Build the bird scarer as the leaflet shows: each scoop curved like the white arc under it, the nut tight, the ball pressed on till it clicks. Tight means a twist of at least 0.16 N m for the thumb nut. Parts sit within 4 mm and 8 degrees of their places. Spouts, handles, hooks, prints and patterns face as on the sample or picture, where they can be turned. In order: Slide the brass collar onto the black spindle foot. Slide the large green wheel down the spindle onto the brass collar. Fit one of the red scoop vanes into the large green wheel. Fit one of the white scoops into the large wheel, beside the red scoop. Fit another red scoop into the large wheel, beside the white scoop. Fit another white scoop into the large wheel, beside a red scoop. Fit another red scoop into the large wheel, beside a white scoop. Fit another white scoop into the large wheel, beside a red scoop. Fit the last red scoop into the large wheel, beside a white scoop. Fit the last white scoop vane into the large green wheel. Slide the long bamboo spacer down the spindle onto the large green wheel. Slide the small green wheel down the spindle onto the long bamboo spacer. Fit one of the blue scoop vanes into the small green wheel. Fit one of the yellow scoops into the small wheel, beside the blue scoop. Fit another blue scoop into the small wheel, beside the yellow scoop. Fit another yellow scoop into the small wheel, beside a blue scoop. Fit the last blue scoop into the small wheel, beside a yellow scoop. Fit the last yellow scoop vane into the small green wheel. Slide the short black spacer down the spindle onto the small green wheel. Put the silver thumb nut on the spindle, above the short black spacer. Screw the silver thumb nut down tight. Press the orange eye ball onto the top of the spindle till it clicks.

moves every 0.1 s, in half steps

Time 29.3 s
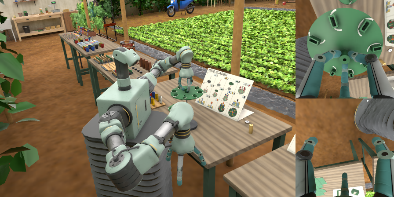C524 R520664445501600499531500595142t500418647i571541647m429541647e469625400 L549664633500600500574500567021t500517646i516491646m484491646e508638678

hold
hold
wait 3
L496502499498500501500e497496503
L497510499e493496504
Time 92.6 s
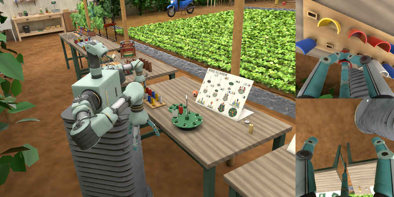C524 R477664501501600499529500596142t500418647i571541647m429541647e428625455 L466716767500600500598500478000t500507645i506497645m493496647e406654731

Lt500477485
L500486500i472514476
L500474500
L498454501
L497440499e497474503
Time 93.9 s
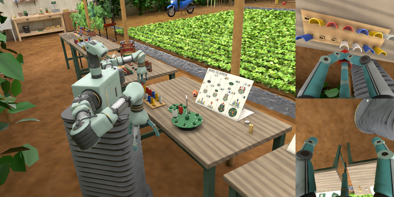C524 R477664501501600499529500596142t500418647i571541647m429541647e428625455 L473692750500600501592500460000t500506645i506497645m493495647e406642733

L554484375498540501500t499478485i471513476m532520470
L554486375499540498500
L554488375499540498500e564504515
L553488373499540498500e575508516
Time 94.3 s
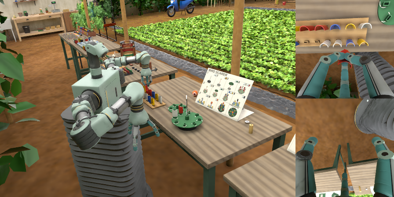C524 R477664501501600499529500596142t500418647i571541647m429541647e428625455 L483690729500600501580500440000t500506645i506497645m493496647e414641735

L553488373498540501500e594506516
L553488373498540501500e603500513
L554488375498540501500e618496508
L554486375500540500500e627494503
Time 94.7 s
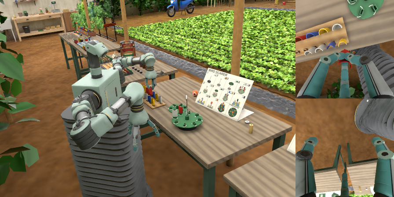C524 R477664501501600499529500596142t500418647i571541647m429541647e428625455 L493688708500600500564500423000t500506645i506497645m493496647e430641737

L554488375499540498500t499478486i471512476m533520470e632486497
L554486375499540498500t499478486e642484483
L554486375497540499500t499479485
L554486375498540501500t499479485
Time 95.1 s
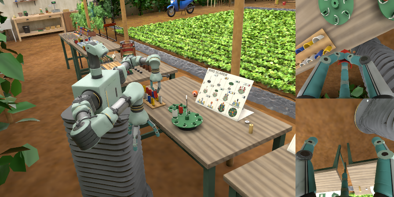C524 R477664501500600499529500596142t500418647i571541647m429541647e428625455 L502687687500600501544500410000t500506645i506497645m493496647e453639736

L554488375498538501500t499479485m533520469
L553488373500540500500t499479486
L553488373499540498500t499479486
L553488373499540498500t499479486
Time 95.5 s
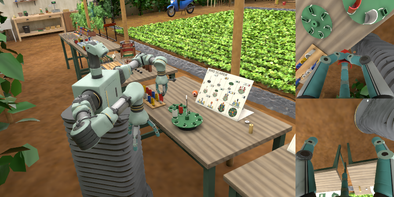C524 R477664501501600499529500596142t500418647i571541647m429541647e428625455 L512685666500600501522501402000t500506645i506497645m493496647e479634727

L554488375498540501500t499479486i471512476
L554488375498540501500t499479486
L554492375498540501500t499479487e611478394
L554498377499540498500t498479487i471511477e599480392
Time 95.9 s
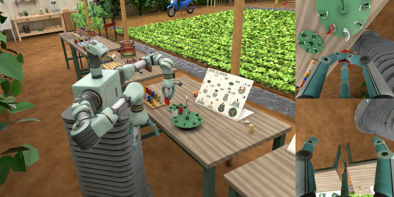C524 R477664501501600499529500596142t500418647i571541647m429541647e427625455 L522684644500600500499500400000t500506645i506497645m493496647e500630711

L549510387499536498500t498479487
L543524400499532498500t498479486
L532542424499522498500t498479486
L522552446499514498500t498479486m533520468
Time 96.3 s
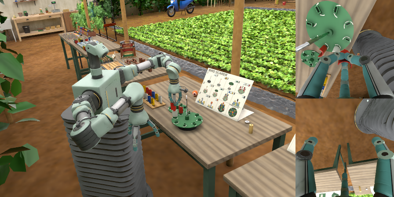C524 R477664501501600500529500596142t500418647i571541647m429541647e427625455 L530687626500600501479501402000t500506646i506497645m492496647e513629694

L512550471t498479486
L504540488t498479486
L499524498t498479486
Lt498479486
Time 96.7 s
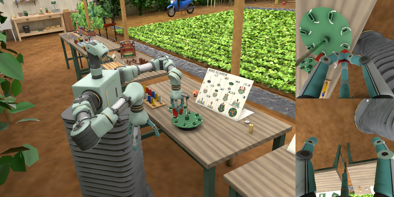C524 R477664501501600500529500596142t500418647i571541647m429541647e427625455 L532695623500600500477501403000t500506646i506497645m493496647e515633691

Lt498479486
Lt498480486
Lt498480486m534520468
Lt498480486
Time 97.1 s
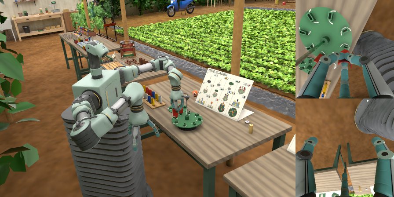C524 R476664501501600500529500596142t500418647i571541647m429541647e427625455 L532696622501600500477500403000t500506645i506497645m493496647e515633691

Lt498480487i472510478
Lt498480487
Lt498480487
Lt498480487
Lt498480487
Lt498480487
Lt498480487
Lt498480487m534521467
L501498502t498480487
Lt498480487
Lt498480487
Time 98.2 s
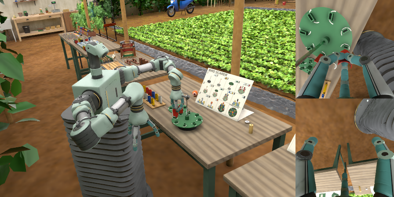C524 R477664501501600500529500596142t500418647i571541647m429541647e427625455 L532696623501600500477500403000t500506645i506497645m493496647e515633691

Lt498480487
Lt498481487
Lt498481487i472509478
L496504501501500502500t498481488
L496514501501496504500t498481488i472509479
L498528501504494505500t498481488
L498538501504494505500t498481488
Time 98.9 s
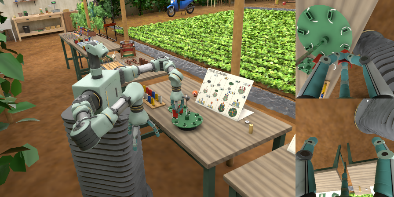C524 R476664501501600500529500596142t500418647i571541647m429541647e427625455 L532698623499600501478501402000t500506645i506497645m493496647e515635690

L500542500t498481488
L498538501t498481488
L498534501t498481488
L497530503t498481487m534520466
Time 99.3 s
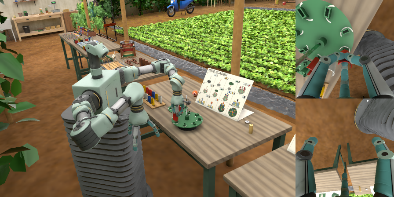C524 R477664501501600500529500596142t500418647i571541647m429541647e427625455 L532705623497600502480502402000t500506645i506497645m493496647e516638689

L497528503t497481487
L497528503t497481487
L496528501501500502500t497481488
Lt497481488
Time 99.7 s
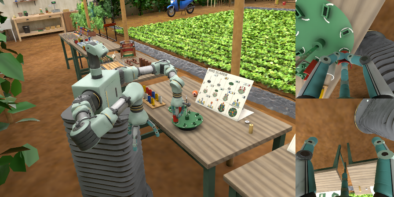C524 R476664501501600500529500596142t500418647i571541647m429541647e427625455 L532708622498600502480502402000t500506645i506497645m493496646e516640689

Lt500477484i472516475m532519472
hold
hold
L497508505
L497502505
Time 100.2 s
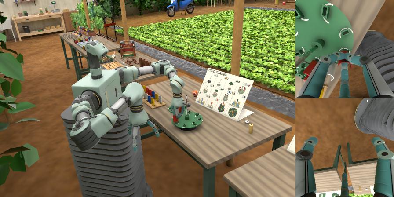C524 R476664501501600500529500596142t500418647i571541647m429541647e427626455 L532708622497600502480502402000t500506645i506497645m493496646e516640689

L497494505
L497490503t500482489i478512483m525515481
L497490503t500494497i492504495m510506495
Lt500501500i501500500m500500499
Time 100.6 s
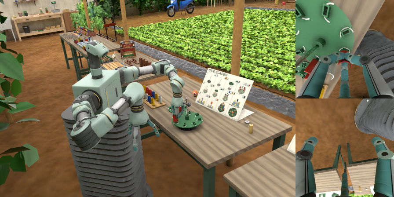C524 R477664501500600500529500596142t500418647i571541647m429541647e427625455 L532707623497600503480502402000t500507646i506497646m492495647e516640689

Lt500502500i502499500m499499500
Lt500503499i502499499m498499499
Lt500504499i503498499m497499499
Lt500506500i505497500m496498499
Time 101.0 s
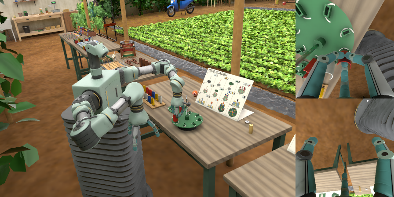C524 R476664501501600500529500596142t500418647i571541647m429541647e427625455 L532707623497600502480502402007t500511645i509495645m489494646e516640689

Lt500505501i505497501
L498496501
L498488501t500502501i502498501
L499476503
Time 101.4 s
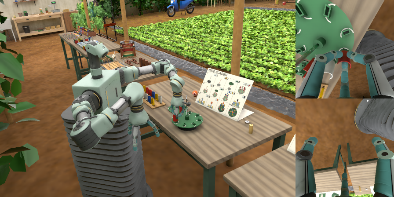C524 R477664501501600500529500596142t500418647i571541647m429541647e427625455 L532706623497600502480502402015t500515646i514493646m486492646e516639689

L494460508500498500500
L490448520t500502500i502499500m498499500
L479444545500492500500t500502500
L470448569500488500500
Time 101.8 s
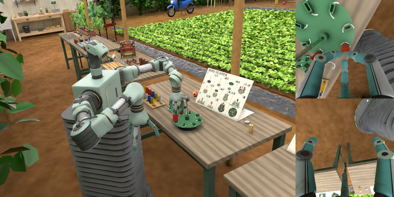C524 R477664501501600500529500596142t500418647i571541647m429541647e427625455 L530698627497600502482502402019t500517646i515492646m485491646e514635692

L458456596499482498500
L450466611499478498500
L445474621500476500500
L444480624500476500500
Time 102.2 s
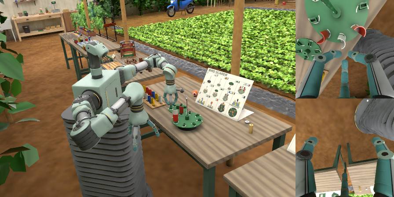C524 R476664501501600500529500596142t500418647i571541647m429541647e427625455 L522693645498600501494501400020t500518646i516491646m484491646e502633709

L444482624502476499500
L444486624502478499500
L444488624502478499500
L442490624500478500500
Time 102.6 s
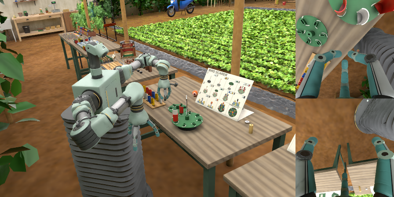C524 R477664501501600500529500596142t500418647i571541647m429541647e427625455 L512691666498600501508502400020t500518646i516491646m484491646e482634725

L444492624500476500500
L442496624500476500500
L444500624502476499500
L444502624502478499500
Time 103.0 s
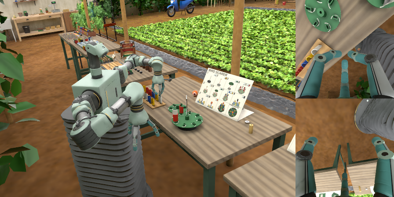C524 R477664501501600500529500596142t500418647i571541647m429541647e427626455 L503690687498600501522501402020t500518646i516491646m484491646e457638735

L444504624502478499500e362518522
L444504624500478500500e369516511
L442508624500476500500e375512503
L443510622500476500500e387506497
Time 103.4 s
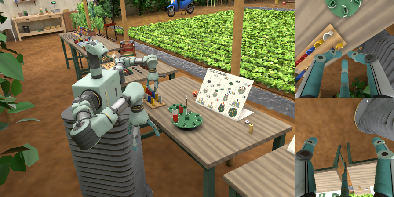C524 R477664501501600500529500596142t500418647i571541647m429541647e428625455 L494692708498600500534500406020t500518646i516491646m484491646e434641738

L443514622502476499500e398504491
L443516622502476499500
L443516622501476497500
L443522622501478497500
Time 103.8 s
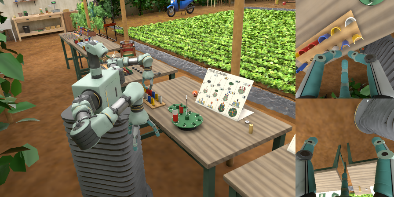C524 R477664501501600500529500596142t500418647i571541647m429541647e428625455 L484695729499600500547500412020t500518646i516491646m484491646e417641736

L444528619499478498500e443506485
L449532614500478500500e458508488
L456542597500480500500e472520490
L465548574502486499500
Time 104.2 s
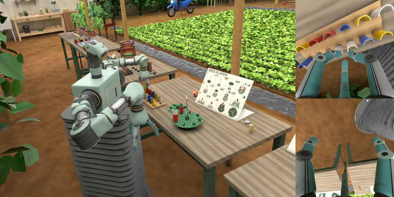C524 R477664501501600499529500596142t500418647i571541647m429541647e428625455 L476701748499600499558499418020t500518646i516491646m484491646e408643734

L477544545502492499500
L488534523
L494520508
hold
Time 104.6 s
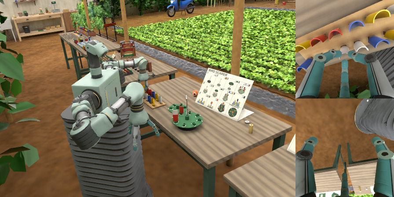C524 R477664501501600499529500596142t500418647i571541647m429541647e428625455 L474707752500600500560500420020t500518646i516491646m484491646e407646733

hold
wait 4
L499496496
hold
hold
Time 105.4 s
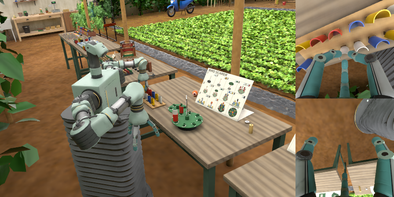C524 R477664501501600499529500596142t500418647i571541647m429541647e428625455 L474707752500600500560500420020t500518646i516491646m484491646e407646733

hold
L499490496
L503482489
L512478471
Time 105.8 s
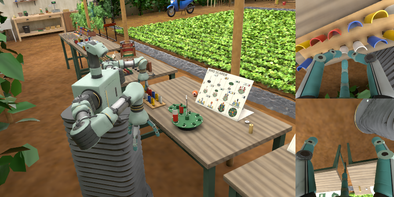C524 R477664501501600499529500596142t500418647i571541647m429541647e428625455 L475706751500600500560500420020t500518646i516491646m484491646e407645733

L521482453
L528492438e518512505
L529502436
L522510451
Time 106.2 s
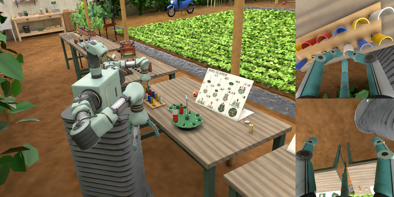C524 R477664501501600499529500596142t500418647i571541647m429541647e428625455 L479705741500600500560500420020t500518646i516491646m484491646e409646734

L512514471
L503512489
L500506494
hold
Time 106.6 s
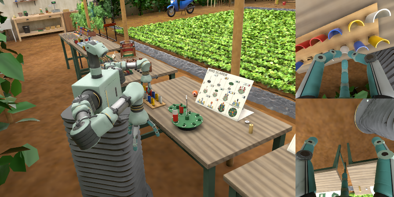C524 R477664501501600499529500596142t500418647i571541647m429541647e428625455 L480707739500600500560500420020t500518646i516491646m484491646e411648734

hold
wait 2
L498506501501498497500
L499516503
L499532503
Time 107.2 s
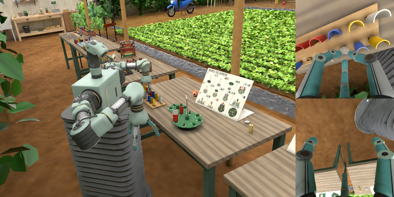C524 R477664501501600499529500596142t500418647i571541647m429541647e428625455 L481708739500600500560500420020t500518646i516491646m484491646e410648734

L499538503t500496500i497501500m503502500
L498538501m504502500e503526497
L498530501t500495500i496502500e501520497
L497518499t500495500i496502500m504502500e501518497
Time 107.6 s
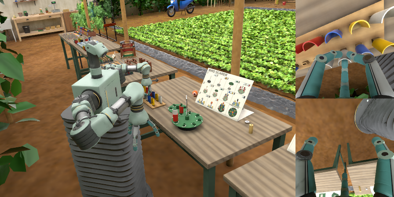C524 R477664501501600499529500596142t500418647i571541647m429541647e428625455 L481715739500600500560500420013t500514646i513492646m487493646e410652733

L497508499t500496500m504502500e502506499
Lt500495500i496502500m504502500
Lt500495500i496502500m504502500
Lt500495500i496502500m504503500
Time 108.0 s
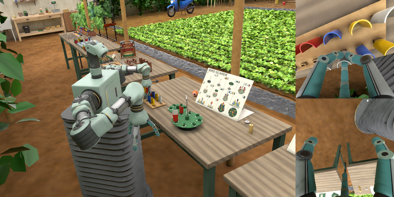C524 R477664501501600499529500596142t500418647i571541647m429541647e428625455 L481716739501600500560500420005t500509647i509494647m491494647e410653733

Lt500499499i499500499m501501499
Lt500490494i488507492m513508491
Lt500481487i477513482m524514481
Lt500479486i475514480m527516478
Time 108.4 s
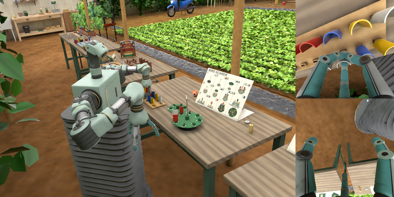C524 R477664501501600499529500596142t500418647i571541647m429541647e428625455 L481716739500600500560500420000t500506646i507497645m492495646e410653733

L498494501t500484490i481510486m522514483
L498486501
L498474501i481509487
L499456498m521515483
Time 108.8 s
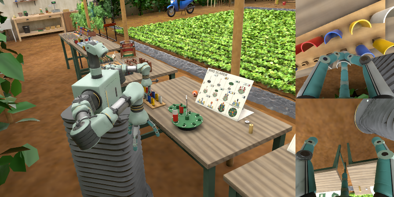C524 R477664501501600499529500596142t500418647i571541647m429541647e428625455 L481715739501600500560500420000t500506645i506497645m493495646e410652733

L499442498
L502428493e502466506
L504418486e506464506
L514412466500504500500e520466508
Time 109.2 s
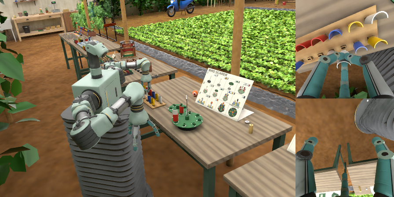C524 R477664501501600499529500596142t500418647i571541647m429541647e428625455 L481704738501600500560500420000t500506645i506497645m493495646e410647734

L524412446500510500500e531466511
L535420421500516500500e551472513
L544430403500520500500t500483489i480509486m523516481
L551440391501522502500t500484490i481508487m521516483
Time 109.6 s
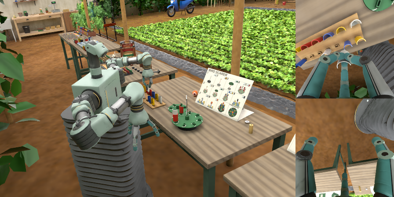C524 R477664501501600499529500596142t500418647i571541647m429541647e428625455 L487690727501600501554500416000t500506645i506497645m493495646e417641736

L553448384499522503500
L554456381498522501500e612490508
L554460381498522501500e618494506
L556462381499522498500e627492496
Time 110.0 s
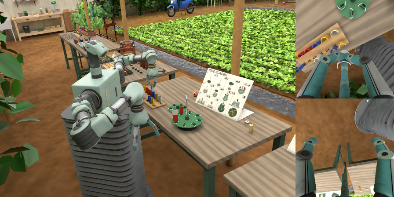C524 R477664501501600499529500596142t500418647i571541647m429541647e428625455 L496683708500600500543500410000t500506645i506497645m492495646e434639738

L556464381500522500500e637488489
L557466378500522500500
L557468378498522501500
L556472376498522501500
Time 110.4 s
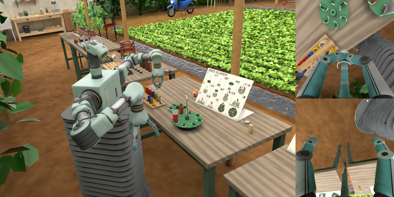C524 R477664501501600499529500596142t500418647i571541647m429541647e428625455 L506677687500600501531501405000t500506645i506497645m492495646e458636735

L554474377498522501500
L557478378500522500500
L556480376499522498500t499484490i481507488m521516482
L558486376499522498500e626474417
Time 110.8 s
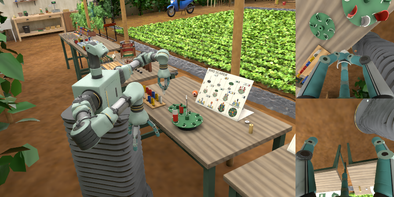C524 R477664501501600499529500596142t500418647i571541647m429541647e428625455 L516674667500600501518501402000t500506645i506497645m492495646e482633725

L556490376497522499500e616478411
L557494378498522501500
L556498376498522501500
L556506376500522500500
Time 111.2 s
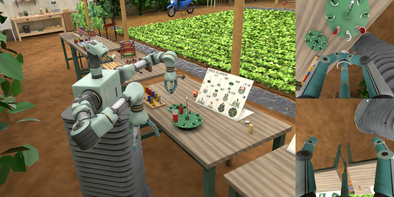C524 R477664501501600499529500596142t500418647i571541647m429541647e427625455 L527673646499600500505500400000t500506645i506497645m492495646e501629709

L557516378499520498500
L556526381499520498500
L555538385499522498500
L548552396499520498500t499483489i480507486m523518480
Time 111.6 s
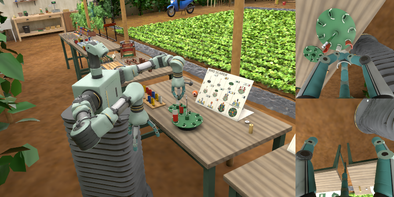C524 R477664501501600499529500596142t500418647i571541647m429541647e427625455 L537677625500600500493500400000t500506645i506497645m492495646e515630691

L540566411499518498500t499481487i477509484m525519477
L529576436t499478485i474511481m528521474
L520578458t499477485i473511480m529521472
L510566478t499478485i474511480
